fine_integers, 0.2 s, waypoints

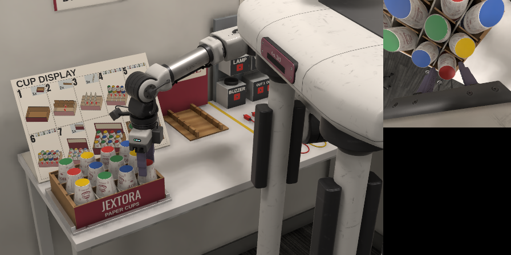R 480 355 106, 1 0 -100, 88 -47 1, 54. Base. Camera -751 534 869, 86 -21 -47, -25 -97 -1
47958,35476,10594,26879,16217,145,5354,0,0,0

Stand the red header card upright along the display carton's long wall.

48740,35244,14279,26749,16220,256,5354,8,1,0
